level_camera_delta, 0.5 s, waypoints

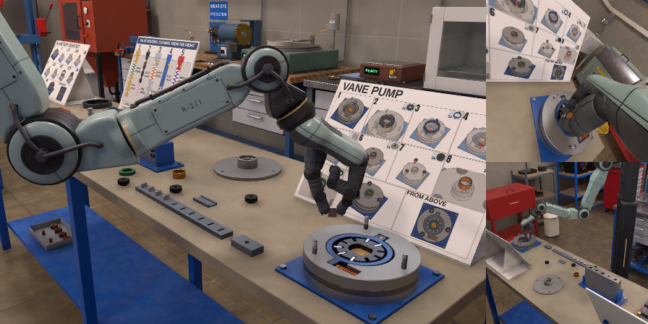R 155 323 747, 0 100 0, 99 0 -10, 1, tips 19 41 148, 21 69 150, 9 54 76, -13 52 68. Base. Camera 430, 0 31 95, 100 0 0

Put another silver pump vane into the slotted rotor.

R568525449499521499499t501508498i501492498m500500501r500499500 B500500500
